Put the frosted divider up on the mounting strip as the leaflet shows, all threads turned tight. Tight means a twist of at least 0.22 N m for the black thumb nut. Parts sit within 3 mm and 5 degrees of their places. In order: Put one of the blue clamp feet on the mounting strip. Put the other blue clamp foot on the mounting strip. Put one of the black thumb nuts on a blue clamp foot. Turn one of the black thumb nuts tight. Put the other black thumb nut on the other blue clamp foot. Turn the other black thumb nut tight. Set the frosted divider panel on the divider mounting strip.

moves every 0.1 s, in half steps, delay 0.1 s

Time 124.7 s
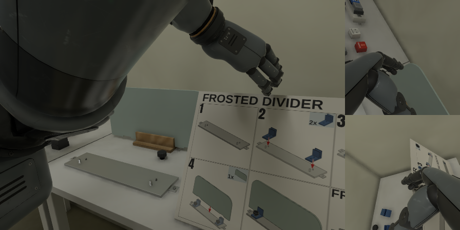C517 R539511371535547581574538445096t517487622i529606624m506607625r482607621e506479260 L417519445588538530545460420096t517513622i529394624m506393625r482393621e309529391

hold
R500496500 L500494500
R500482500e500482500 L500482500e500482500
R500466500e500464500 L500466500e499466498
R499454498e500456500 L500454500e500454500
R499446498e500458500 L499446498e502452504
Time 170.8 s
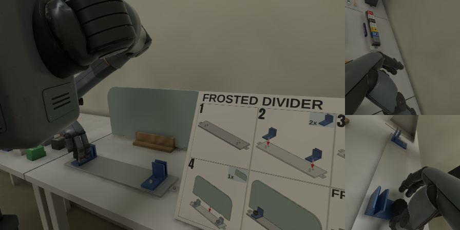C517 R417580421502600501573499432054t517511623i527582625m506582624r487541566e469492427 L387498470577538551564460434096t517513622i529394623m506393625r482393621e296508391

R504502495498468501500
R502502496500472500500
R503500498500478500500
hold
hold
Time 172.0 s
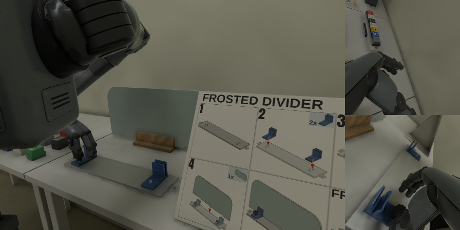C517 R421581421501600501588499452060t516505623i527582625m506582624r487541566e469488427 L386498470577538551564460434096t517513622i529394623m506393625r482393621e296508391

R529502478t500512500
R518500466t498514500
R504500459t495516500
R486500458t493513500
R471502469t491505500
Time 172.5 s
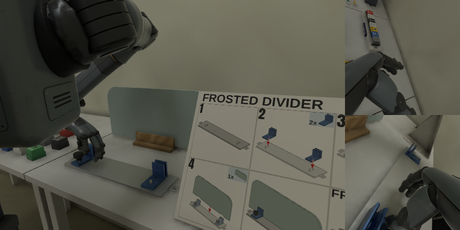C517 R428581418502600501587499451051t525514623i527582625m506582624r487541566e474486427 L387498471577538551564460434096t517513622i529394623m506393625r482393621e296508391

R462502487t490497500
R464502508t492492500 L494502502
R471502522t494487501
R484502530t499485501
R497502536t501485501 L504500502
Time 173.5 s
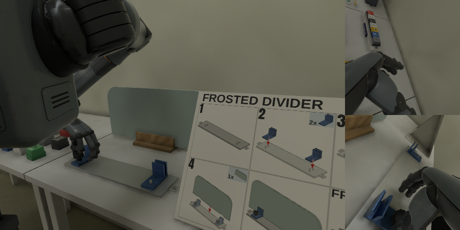C517 R422581421501600501588499453065t511500623i527582625m506582624r487541566e470488427 L386498470577538552564460434096t517513622i529394623m506393625r482393621e296508390

R519500468t503514500
R504500463t499516500
R488500460t496516500 L499498496
R472502466t492510500
R462502480t489501500
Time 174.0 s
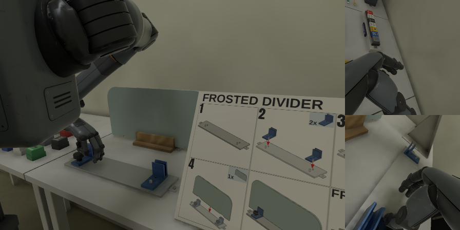C517 R427581416502600501587499451049t529517623i527582625m506582624r487541566e474487427 L387498471577538551564460434096t517513622i529394623m506393625r482393621e296508391

R461502503t489493501 L492500498
R465504519t488486501
R476504533t491480502
R494506541t496476502
R511504538t500479501
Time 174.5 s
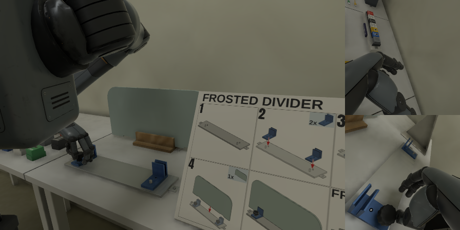C517 R420581415502600500588499452041t509525621i527582625m506582624r487541566e467489427 L386498469577538551564460434096t517513622i529394623m506393625r482393621e295507390

R526502528t505488500 L505500504
R534502511t508496501
R535502495t510502501
R530500480t510507501 L503500498
R519502468t506512501
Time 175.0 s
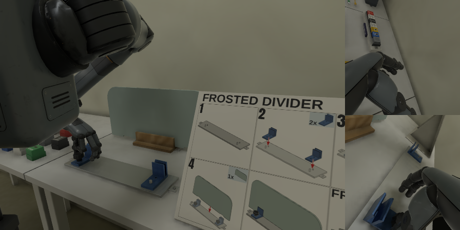C517 R424581421501600501588500452069t514497623i527582625m506582624r487541566e472488427 L386498470577538552564460434096t517513622i529394623m506393625r482393621e296507390

R506502462t500515500
R492502460t497516500
R475502466t492515500 L497496495
R462502475t487509500
R458504495t485499501
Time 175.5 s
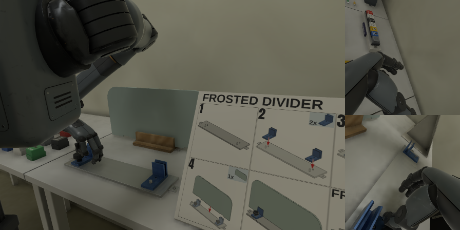C517 R426581415502600502587499450047t532518622i527582625m506582624r487541566e473488427 L388498470577538551564460434096t517513622i529394623m506393625r482393621e296507391

R460504513t486488502 L493502500
R474506530t487480502
R491506540t492474503 L496502505
R509506542t497475501 L499502506
R526504535t503482500 L504502507
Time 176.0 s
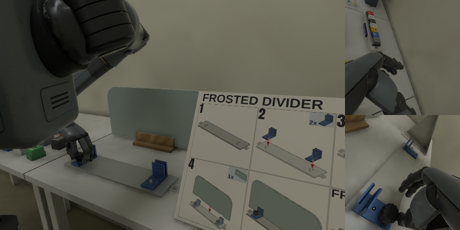C517 R419581417501600500588499453046t505519622i527582625m506582624r487541566e467489427 L386497469577538552564460434096t517513622i529394623m506393625r482393621e295507390

R536502514t506492500
R538500496t509500501 L506498498
R532500479t511506502
R523502466t508512501
R508502458t502516501 L503500498
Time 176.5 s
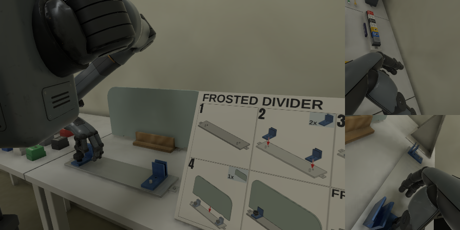C517 R426581420501600501588500452071t518495623i527582625m506582624r487541566e473487427 L386498470577538552564460434096t517513622i529394623m506393625r482393621e296507391

R490502456t498517500
R471502464t490516500 L498498494
R459504475t484510500
R454504497t484498500 L491498497
R459504518t488488501
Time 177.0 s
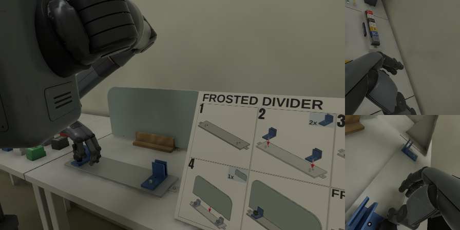C517 R425581413501600501587499451039t525526622i527582625m506582624r487541566e471489427 L388498470577538551564460434096t517513622i529394623m506393625r482393621e296507391

R475504534t492482502
R490504543t496476503
R512504543t499478501
R525504541t508475502 L502502503
R533504531t515476502e524484500
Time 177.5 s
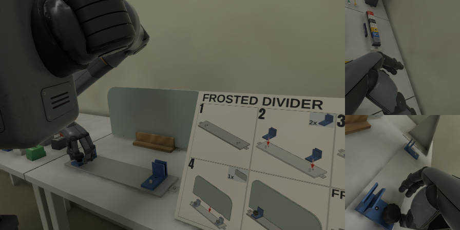C517 R420581417501600500588498453043t501523621i527582625m506582624r487541566e468490427 L386497469577538552564460434096t517513622i529394623m506393625r482393621e295507390

R536504521t522479502
R533504509t527485503
R527502497t531491503 L505504511
R512502489t533499503
R501504487t530506503
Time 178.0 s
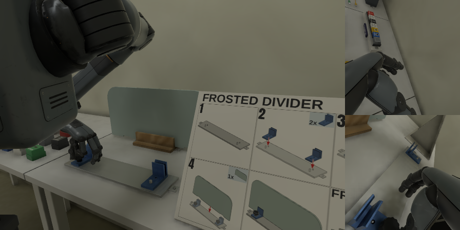C517 R426581415501600500590499456068t500498620i527582625m506582624r487541566e472487427 L386497469577538552564460434096t517513622i529394623m506393625r482393621e296507390

R488504493t525510502
R479504505t520513501
R475504520t515513500
R475504531t512511500
R486506543t511506500
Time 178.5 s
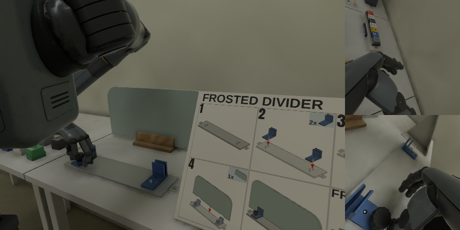C517 R421581412501600500589499455059t519506623i527582625m506582624r487541566e468489427 L387497469577538551564460434096t517513622i529394623m506393625r482393621e296507391

R499506552t510500500 L499502506
R501504548t512494500 L500504507
R498504543t515490501
Rt518491501 L501506512
L503504508
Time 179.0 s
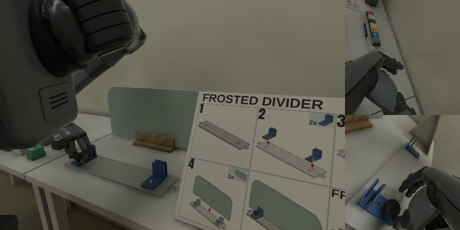C517 R417581419501600501589499454054t520512623i527582625m506582624r487541566e465489427 L386497469577538552564460434096t517513622i529394623m506393625r482393621e296507390

R502500499t494499500 L503498498
Rt490500500
Rt489501500
Rt493501500
hold
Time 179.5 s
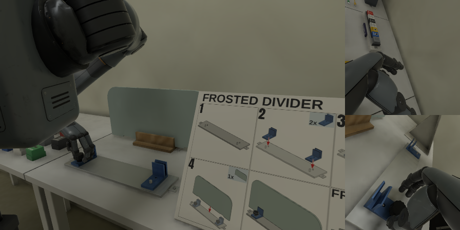C517 R418582420502600501588499452055t521511623i527582625m506582624r487541566e466490427 L387498470577538551564460434096t517513622i529394623m506393625r482393621e296507391

R500502500
R499500498
hold
hold
hold
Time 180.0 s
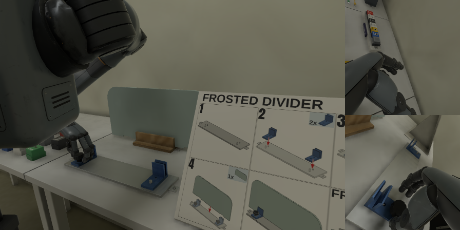C517 R418582420502600501588499452054t517511623i527582625m506582624r487541566e465490427 L387498470577538551564460434096t517513622i529394623m506393625r482393621e296507390

R495500503500492500500t500505500i500495500m500495500
R491498504500484500500
R491498504500476500500t500505500i500495500m500495500
R493498504500470500500t500504500i500495500m500495500
R495498503500472500500t500504500i500495500m500495500
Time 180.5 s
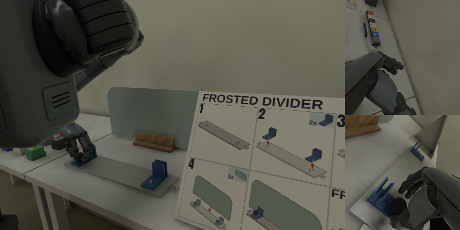C517 R416582421502600501593499462045t517516623i526578625m506577624r487541566e463489427 L387498470577538551564460434096t517513622i529394623m506393625r482393621e296507390

R497498502500478500500t500504500i500495500m500495500
R498498501500486500500t500504500i500495500m500495500
Rt500504500i500495500m500495500
Rt500504500i500495500m500495500
Rt500504500i500495500m500495500
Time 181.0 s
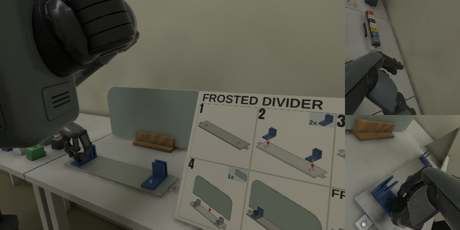C517 R415581422502600500598498479032t517521624i526570625m506570624r487541566e460487427 L387498470577538551564460434096t517513622i529394623m506393625r482393621e296507390

Rt500504500i500501500m500501500
R499500498500506500500t500506499i500496499m500497499
R498500501500534500500t502521494i499489497m500490496r500500498
R500500500500564500500t504534487i498481494m500482493r500500497
R501500502500578500500t505536485i498479493m500481492
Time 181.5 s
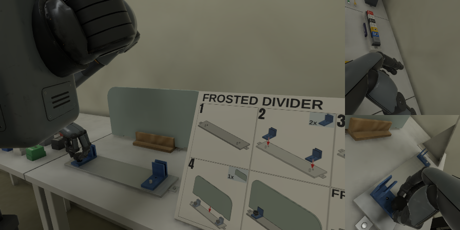C517 R415581422502600501595498468026t516526623i525569625m506567624r487541566e461488427 L386498470577538551564460434096t517513622i529394623m506393625r482393621e296507391

R500498500500582500500t507536485i498478493m500480492r500500497
R499498498501582502500t510536485i498479493m500480491r500500497
R497498499501576502500i498480493
R496498501500548500500t514537484m500479491r500500497
hold
